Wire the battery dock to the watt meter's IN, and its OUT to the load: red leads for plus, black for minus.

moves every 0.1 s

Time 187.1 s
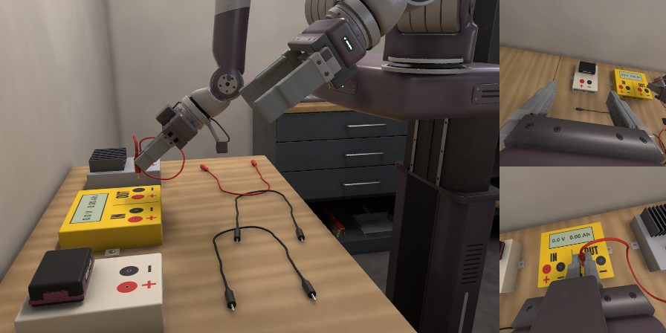C518 R443564451425565484480501598011e501461472 L500523377421560485482501598094e556421402

R500520502501500500500
R501513502
hold
hold
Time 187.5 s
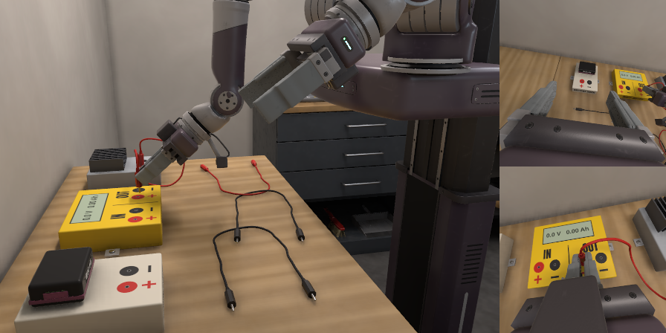C518 R443571451425565485480500598011e499466471 L500523377421560485482501598094e556421402

R501499501
hold
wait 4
R501499502
hold
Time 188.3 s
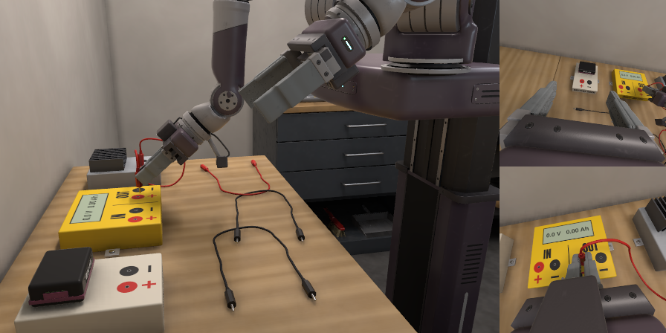C518 R443571451425565485480500598011e499466471 L500523377421560485482501598094e556421402

hold
hold
R499500501
R498502500
R497503499
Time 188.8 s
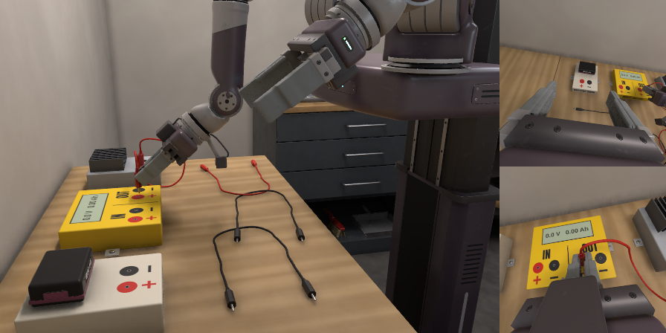C518 R442571451425565485480500598011e499467471 L500523377421560485482501598094e556421402

R498503499
R500504500
R501504501
R501504501
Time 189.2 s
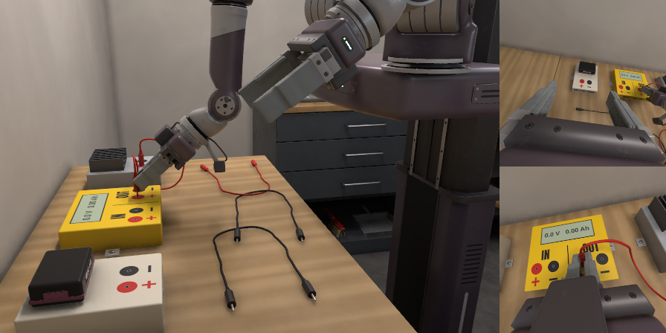C518 R442573451425565485480500598011e498469470 L500523377421560485482501598094e556421402

R501506502
R501506502
R500507502501500499500
R500507502
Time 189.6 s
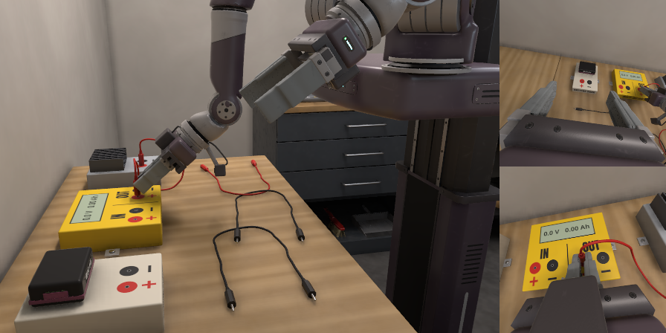C518 R442575451425564485480500598011e498471470 L500523377421560485482501598094e556421402

R500508502
R500510502
R500511502
R500512502
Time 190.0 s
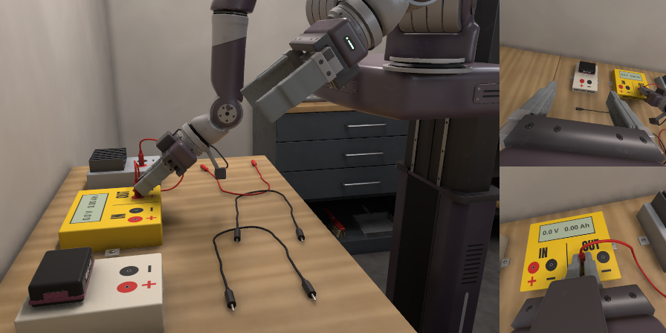C518 R442576451424564485480500598011e498473469 L500523378421560485482501598094e556421402

hold
hold
R500508502
R500505502
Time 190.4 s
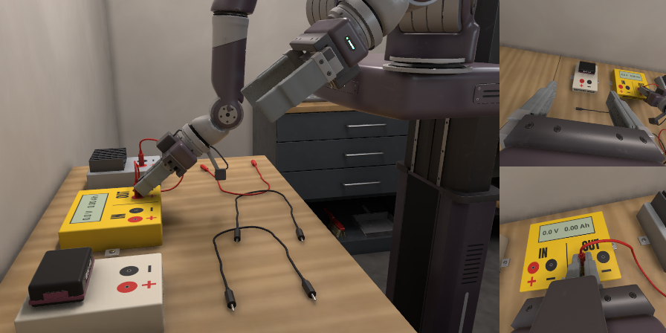C518 R442576451424563485480500598011e498473469 L500523378421560485482501598094e556421402

R500503502
R501500502
R501498502
hold
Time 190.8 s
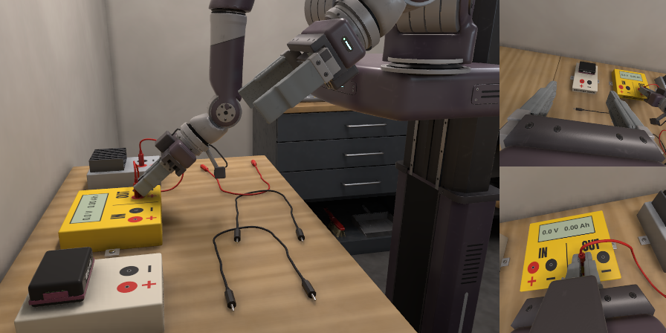C518 R442576451426565485480500598011e498472470 L500523377421560485482501598094e556421402

hold
R501498502500500500520
hold
hold
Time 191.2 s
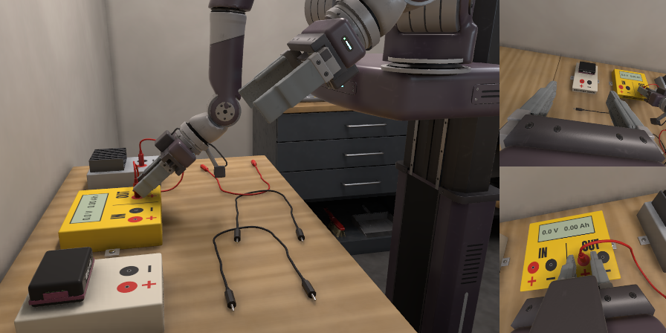C518 R442576451426565485480500598031e498471470 L500523377421560485482501598094e556421402

hold
R501499501
R502496501
R505492502
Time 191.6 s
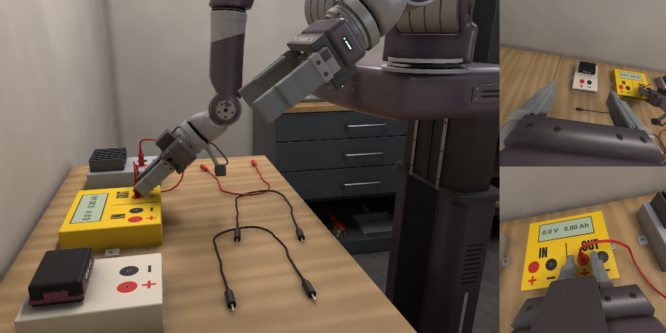C518 R442575451426565485480500598031e498471470 L500523377421560485482501598094e556421402

R511482503500498501500
R517472504
R520468504499497502500
R520469505499496502500
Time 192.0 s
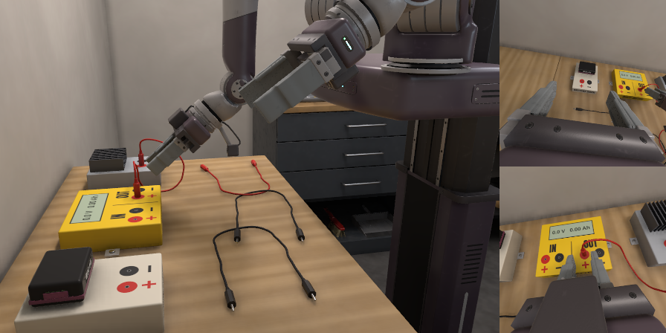C518 R450563452425564481476500597031e503461472 L500523377421560485482501598094e556421402

R515479506501494499500
R510490507503490495500
R508498514506487491500
R508501521508485487500
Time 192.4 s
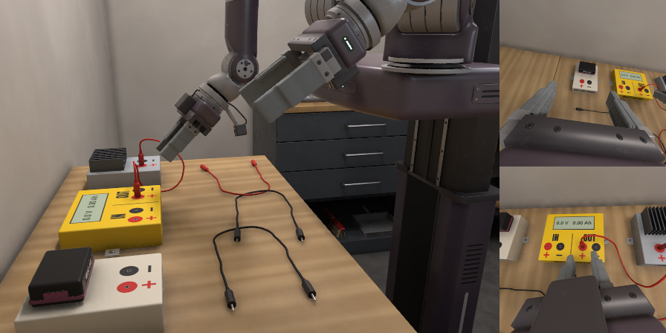C518 R454559456433570475463497593031e504452478 L500523377421560485482501598094e556421402

R508502530510484486500
R510502538513484486500
R512502543515484485500
R512501546516484484500
